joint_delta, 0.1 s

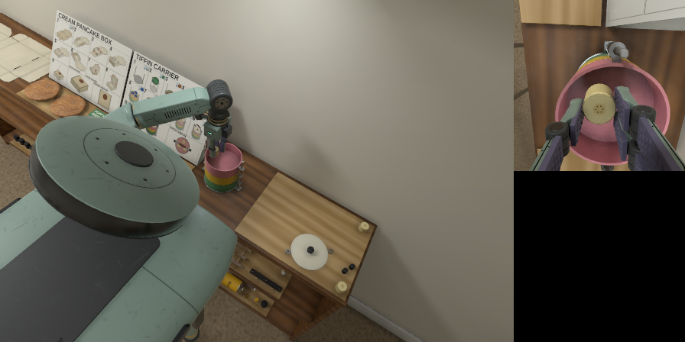R joints -84 107 65 119 62 102 -135, 575 124 181, 0 0 -100, 100 5 0, 30. Torso joints 553. Base. Camera -34 -275 1037, 57 21 -79, 52 -84 15

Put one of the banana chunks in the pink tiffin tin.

R499493510510510492498498 B500500500
